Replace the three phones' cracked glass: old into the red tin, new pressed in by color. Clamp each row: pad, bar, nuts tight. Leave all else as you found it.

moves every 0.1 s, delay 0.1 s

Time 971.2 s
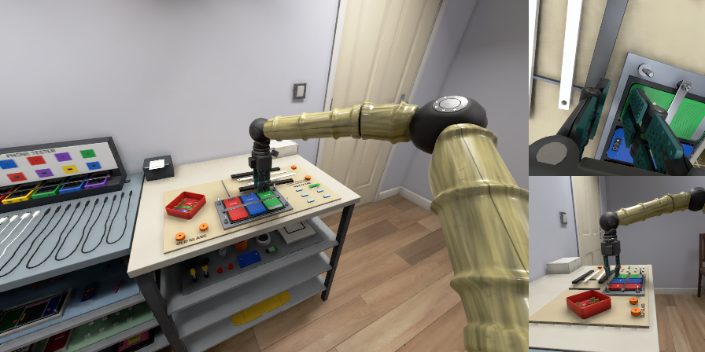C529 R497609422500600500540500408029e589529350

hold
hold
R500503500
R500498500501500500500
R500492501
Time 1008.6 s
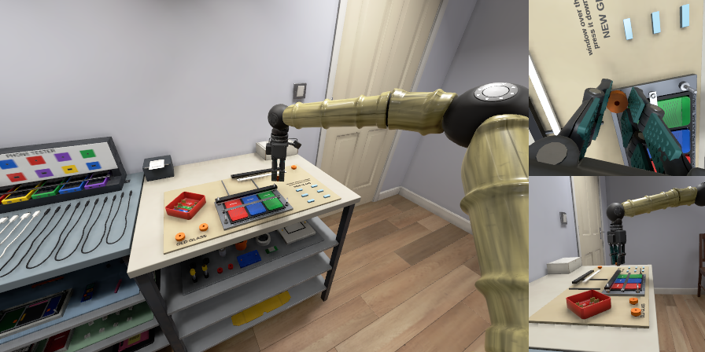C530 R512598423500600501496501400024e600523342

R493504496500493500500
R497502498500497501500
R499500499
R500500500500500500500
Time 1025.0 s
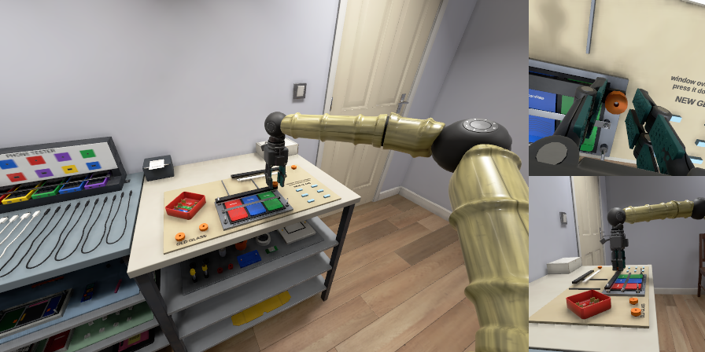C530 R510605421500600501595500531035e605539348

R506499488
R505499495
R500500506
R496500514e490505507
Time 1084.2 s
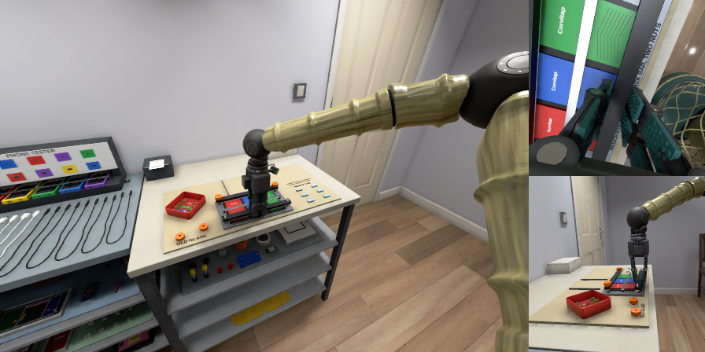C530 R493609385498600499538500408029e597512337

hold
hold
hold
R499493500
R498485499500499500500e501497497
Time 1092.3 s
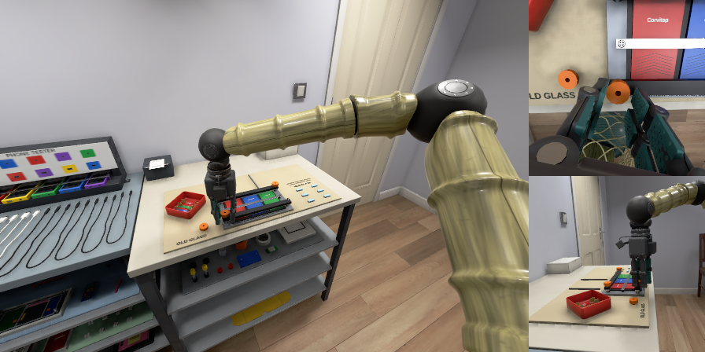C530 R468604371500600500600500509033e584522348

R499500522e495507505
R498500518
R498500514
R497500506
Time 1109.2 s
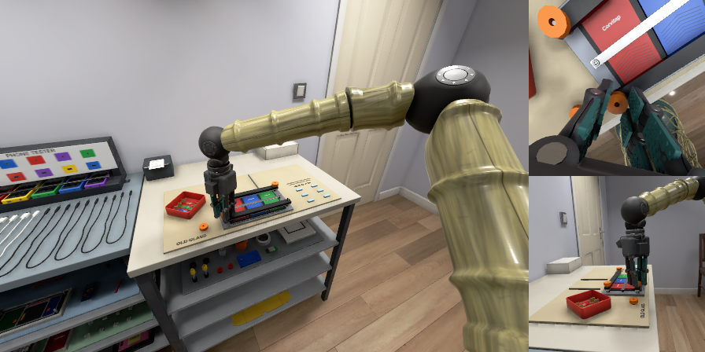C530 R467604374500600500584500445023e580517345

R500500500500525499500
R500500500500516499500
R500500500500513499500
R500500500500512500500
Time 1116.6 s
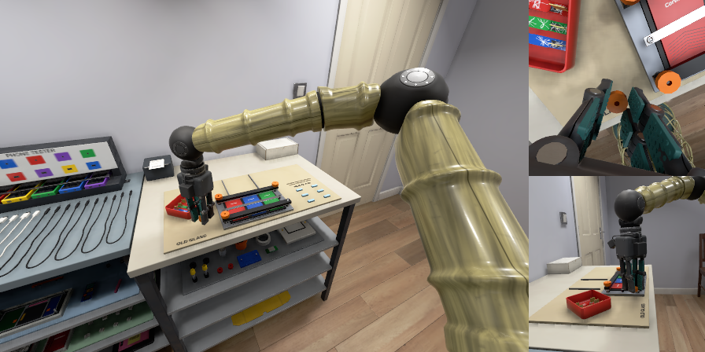C530 R452600370500600500593500464024e567517348

R558497524500481500500e554515497
R559499523500481500500e553516495
R558500522500481499500e551516492
R558500523500481499500e548516490
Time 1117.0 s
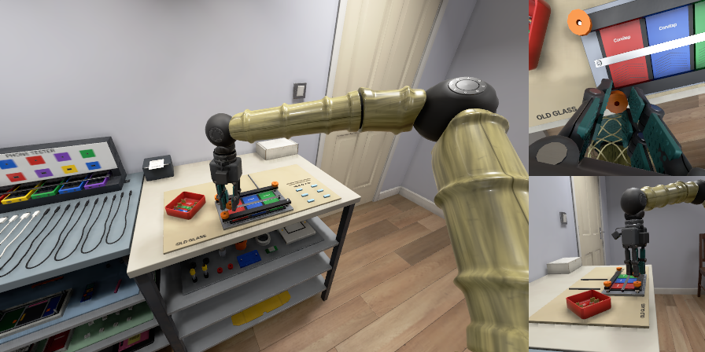C530 R475597379499600500599501490024e589522346

R558501523500481499500e546517489
R557500523500481499500e544517488
R554500521500482499500e540516487
R549500520500484500500e534514487
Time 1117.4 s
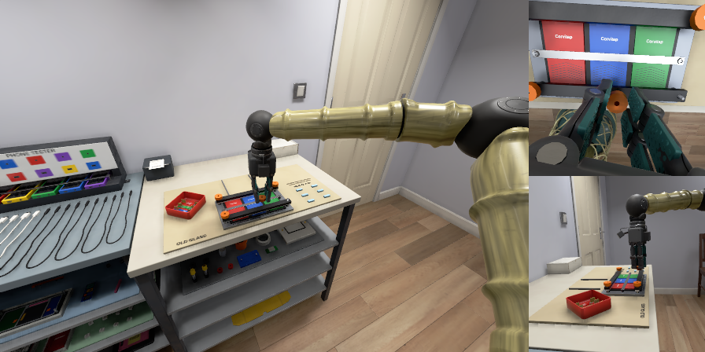C530 R500597389500600500598500519024e610529341

R540502516500487500500e527512489
R530503512500490499500e519510492
R518506507501494499500
R507507503500497499500
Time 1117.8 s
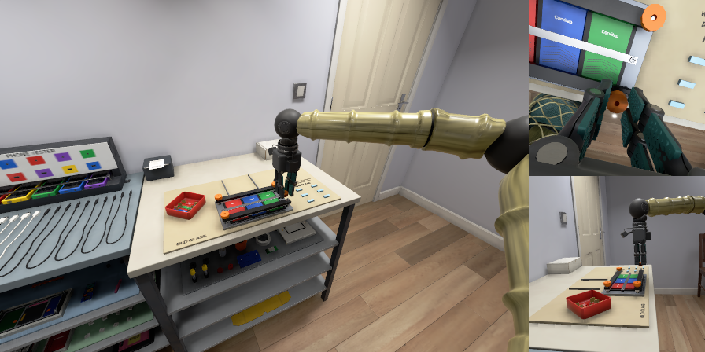C530 R518598396500600500592500538024e622535336

R502504501
hold
hold
R499500500
R499500500
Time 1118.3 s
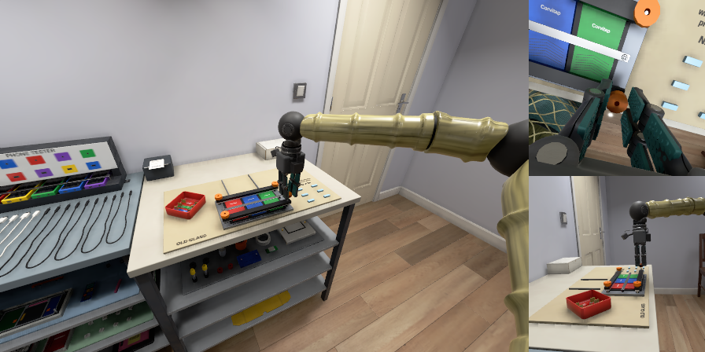C530 R521599397501600500591500541024e623536336

hold
hold
R500501499
R500503499
R500504500
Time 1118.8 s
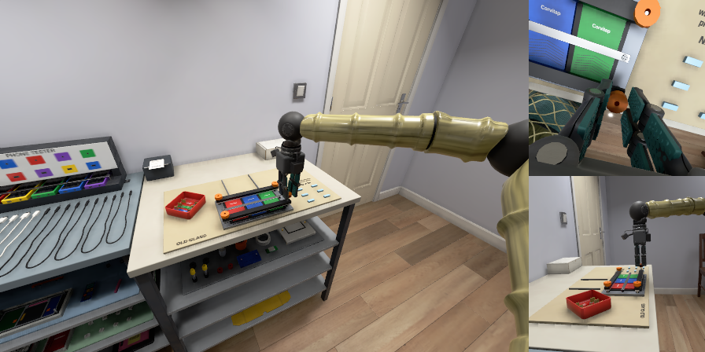C530 R521600396500600500591500541024e624536336

R500505500
R500506500
R500505500
R500503500
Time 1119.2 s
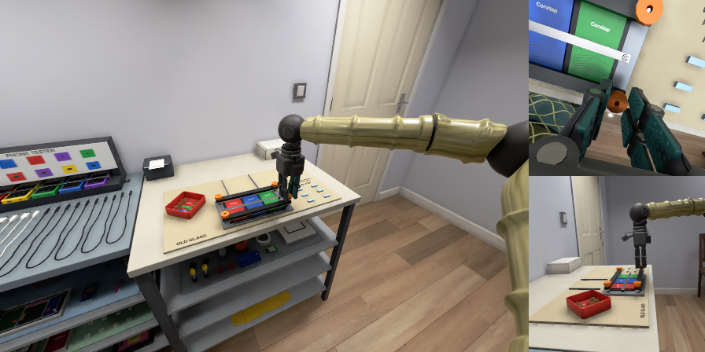C530 R521602396500600500591500541024e624537336

R500501500
hold
hold
hold
R500500500501508500500
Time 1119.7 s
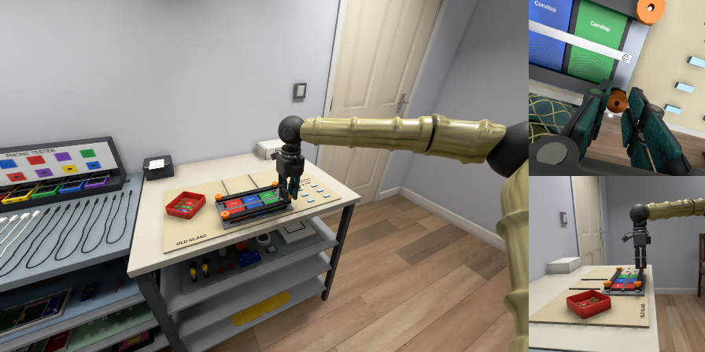C530 R521602396500600500591500541024e624537336

R500500500501518500500e501497498
R500500500501528500500
R500500500500535500500e498492498
R500500500500539500500
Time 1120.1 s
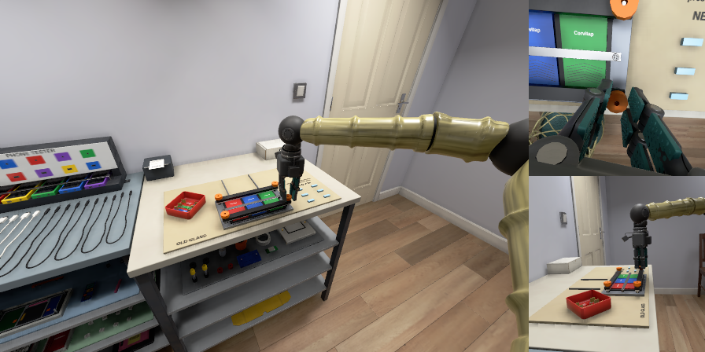C530 R521602396500600501599500510024e624535335

R500500500500538500500e497490497
R500500500500531500500
R500500500500522500510
R500500500500512500508
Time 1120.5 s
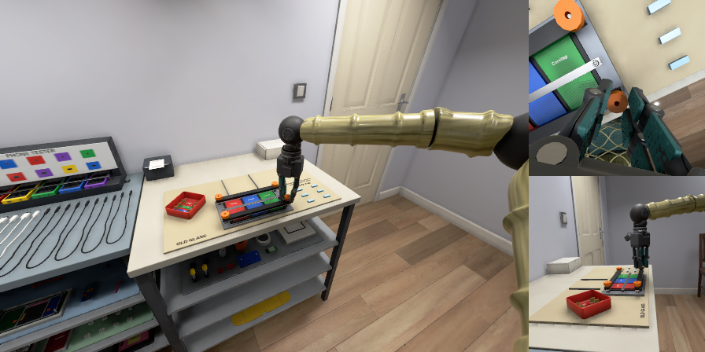C530 R521603396500600500592500460024e622531334

R499499500
hold
R499500498
R496504492e501503501
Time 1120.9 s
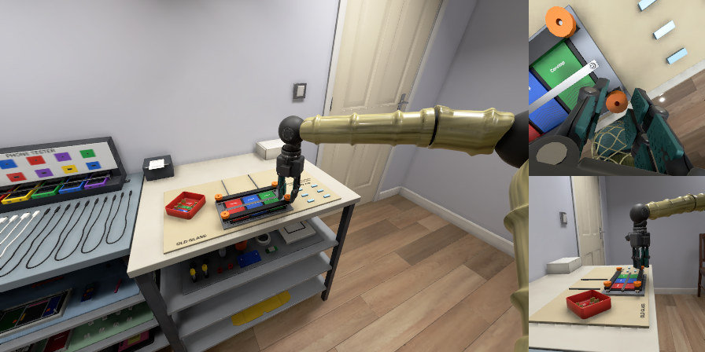C530 R521603396500600500589500454032e622530334

R494506486e501502500
R496505488e501500499
R500501493e503500498
R504499504e503502499
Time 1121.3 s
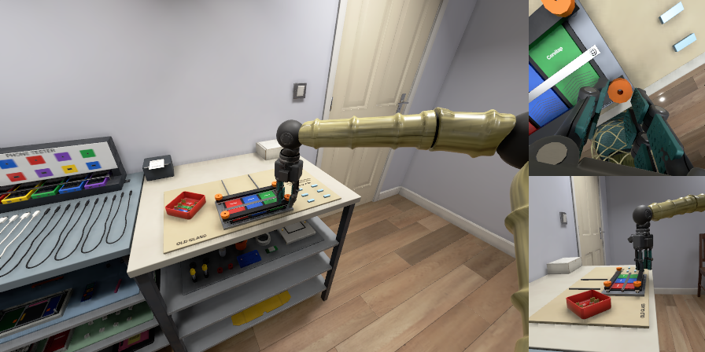C530 R519604392500600500589500454032e623531334

R508500513e501503501
R510500518e502504501
R510500518e500504502
R508500516e499503502
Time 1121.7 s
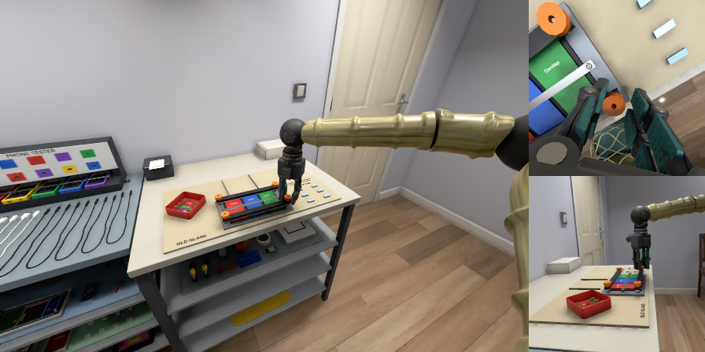C530 R522604397500600500589500455033e623532334

R506500512e499502502
R500500507
R494500501
R490499493
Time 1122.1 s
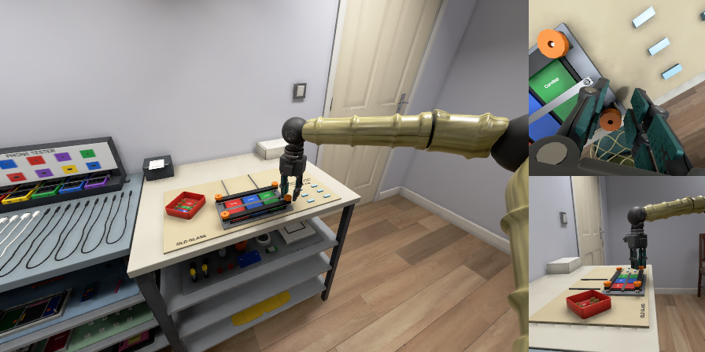C530 R523605401500600500589500454032e622533335

R490499485
R490499481
R490500482
R492500484e500499499
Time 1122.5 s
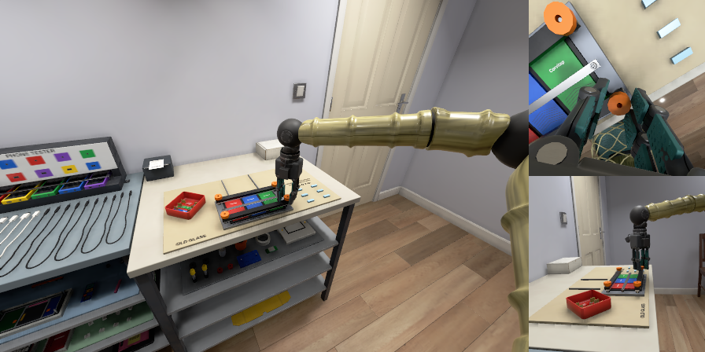C530 R519604395500600500589500454032e621531335

R495500487e501501499
R500500493500500500500e503501498
R505499499e505501497
R509499507e505503499
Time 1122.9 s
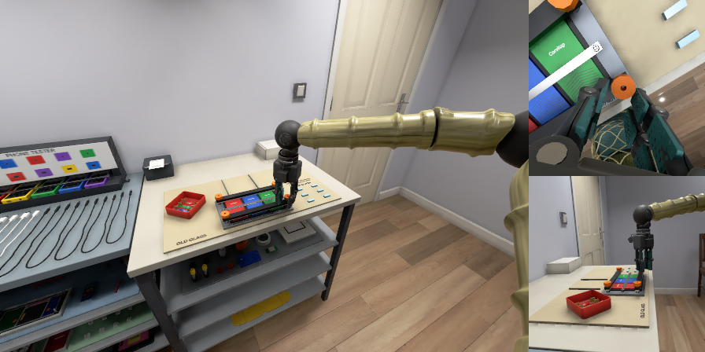C530 R518604391500600501589500454032e622530334

R510500515
R510500518
R510500518
R508500516
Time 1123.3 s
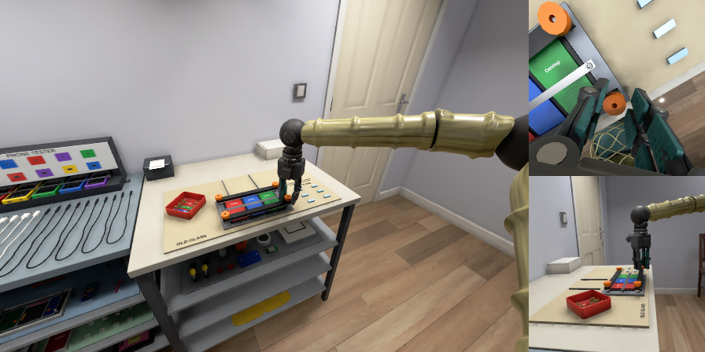C530 R522605397500600500589500455033e623532334

R506500513
R501500507
R494500501
R490500492
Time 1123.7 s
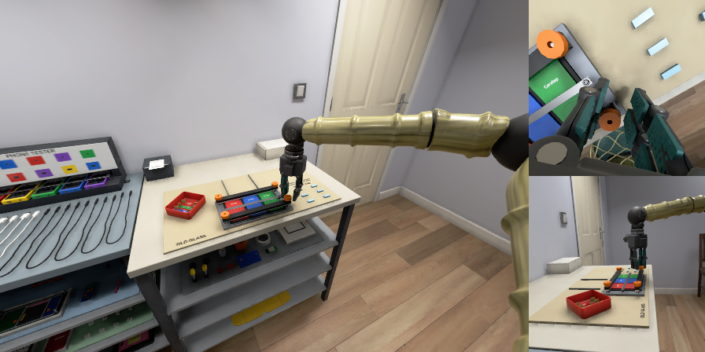C530 R523605401500600500589500454032e622532335

R489500485e499499500
R490499482e501500499
R490499482
R491500484
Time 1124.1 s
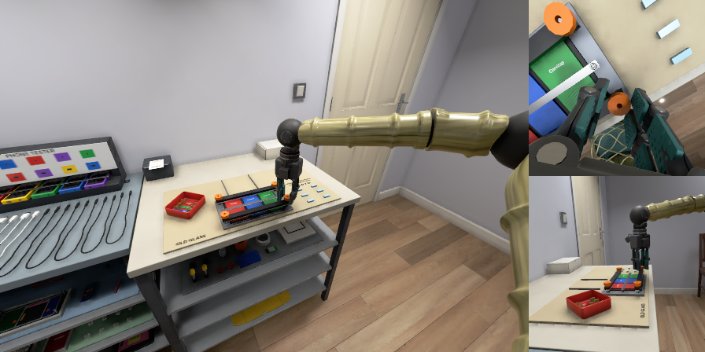C530 R519604395500600501589500454032e621531335

R494500487
R500500493
R506499499
R509499507
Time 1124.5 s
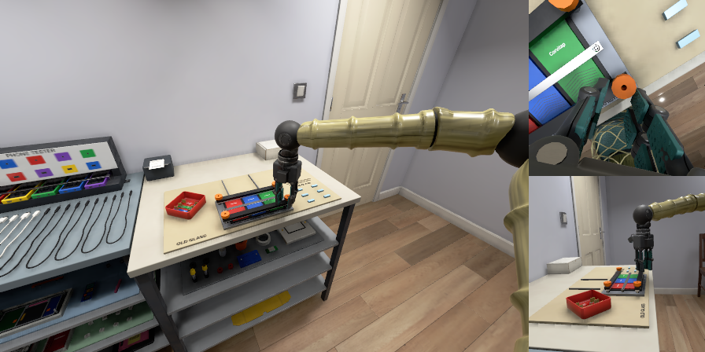C530 R518604391501600501589500454032e622530334

R509500515
R510500518
R511500518e502506502
R508499516e501506503
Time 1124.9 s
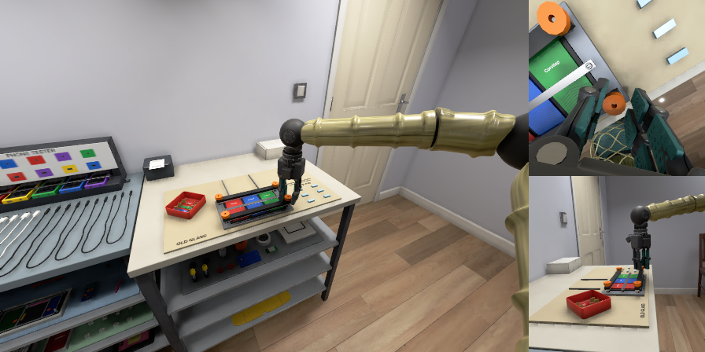C530 R522604397500600500589500455033e623531334

R506500513
R500500507
R493500501
R490499492
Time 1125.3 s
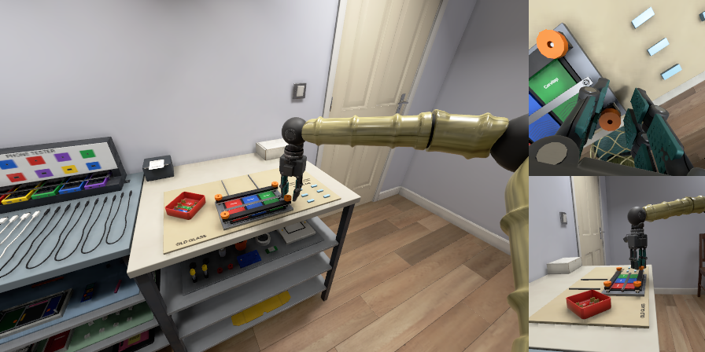C530 R523605402500600500589500454032e622533335

R490499485
R490499481
R489500482
R492500484e501500499
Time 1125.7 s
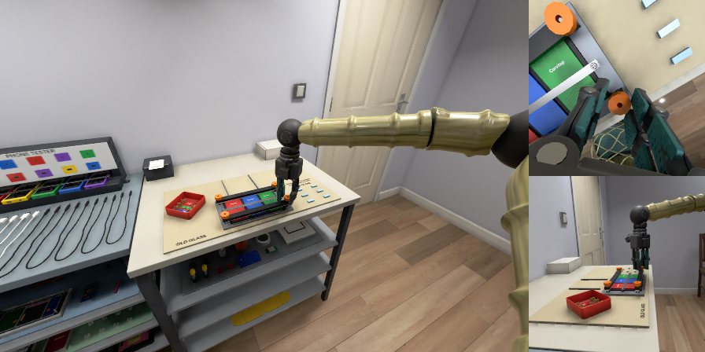C530 R519605395501600501589500454033e621531335

R494500488
R496499493
R498499497
hold
